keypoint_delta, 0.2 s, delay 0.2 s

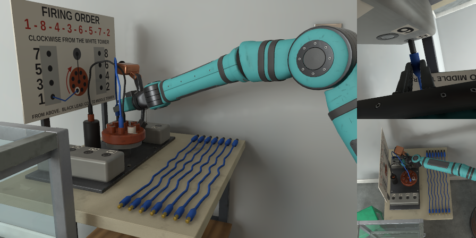R -232 218 1125, -72 33 61, -64 1 -76, 15. Camera 1142, 0 22 97, 100 0 0

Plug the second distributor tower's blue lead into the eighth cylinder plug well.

R500509501490502487509501511
